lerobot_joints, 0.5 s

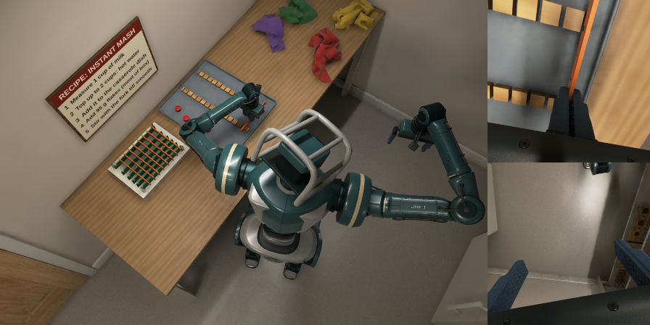R joints 6 115 17 117 124 -98 32, 313 -365 1161, 0 0 -100, 0 100 0, 110. L joints 45 46 -49 103 -118 101 22, 445 253 863, -1 0 -100, -35 -94 0, 3. Torso joints 401. Base. Camera -414 -3 2379, 38 14 -91, 27 -96 -3
{"right_j1.pos": 6.5, "right_j2.pos": 115.4, "right_j3.pos": 17.2, "right_j4.pos": 117.0, "right_j5.pos": 123.7, "right_j6.pos": -98.0, "right_j7.pos": 31.9, "right_grip.pos": 100, "left_j1.pos": 44.7, "left_j2.pos": 46.4, "left_j3.pos": -49.1, "left_j4.pos": 103.1, "left_j5.pos": -117.6, "left_j6.pos": 100.7, "left_j7.pos": 22.4, "left_grip.pos": 2, "t1.pos": 401.2, "forward.pos": 0.0, "left.pos": 0.0, "turn_left.pos": 0.0}

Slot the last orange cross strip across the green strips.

{"right_j1.pos": 6.5, "right_j2.pos": 115.3, "right_j3.pos": 17.1, "right_j4.pos": 117.1, "right_j5.pos": 123.5, "right_j6.pos": -97.9, "right_j7.pos": 31.9, "right_grip.pos": 100, "left_j1.pos": 43.3, "left_j2.pos": 66.2, "left_j3.pos": -45.8, "left_j4.pos": 116.3, "left_j5.pos": -104.9, "left_j6.pos": 97.8, "left_j7.pos": 8.1, "left_grip.pos": 0, "t1.pos": 402.1, "forward.pos": 0.0, "left.pos": 0.0, "turn_left.pos": 0.0}
